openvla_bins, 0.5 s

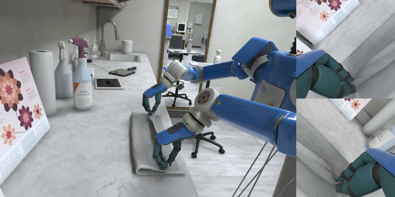R 12 59 1009, -8 94 34, -99 -3 -13, 0, tips 14 37 125, 21 51 126, 2 49 125. L 52 190 657, -7 94 34, 99 3 13, 0, tips 17 -36 125, 22 -52 126, 8 -51 126. Base. Camera 1349, 8 -94 -34

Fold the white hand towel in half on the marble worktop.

131 133 130 128 128 128 0 128 128 128 128 128 128 128 128 128 131 133 129 128 128 128 0 128 128 128 128 128 128 128 128 128 128 128 128
